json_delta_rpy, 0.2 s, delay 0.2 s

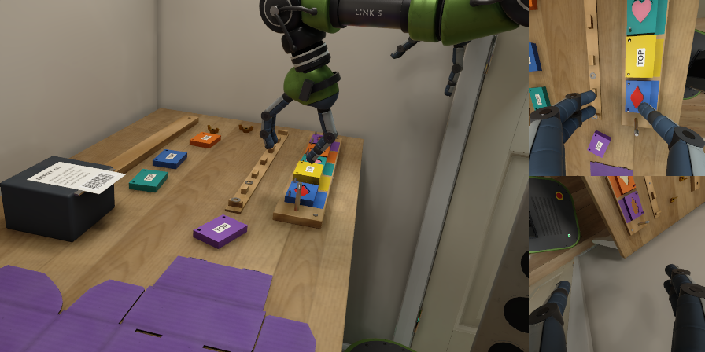R 229 -225 207, 41 0 -91, 91 0 41, 126, tips 0 -75 146, 12 74 147, -12 74 147. L 294 210 104, 21 -2 -98, -93 -30 -20, 59, tips 0 39 146, 12 -37 147, -12 -37 146. Base. Camera -105 880 373, 52 -76 -39, -80 -59 9

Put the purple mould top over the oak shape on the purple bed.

{"right": {"position": {"x": 0.3, "y": -0.1, "z": -0.1}}, "left": {"position": {"x": 2.9, "y": 49.5, "z": -5.3}, "rotation": {"roll": 3.5, "pitch": 3.3, "yaw": -3.5}, "grip": 0.46}}
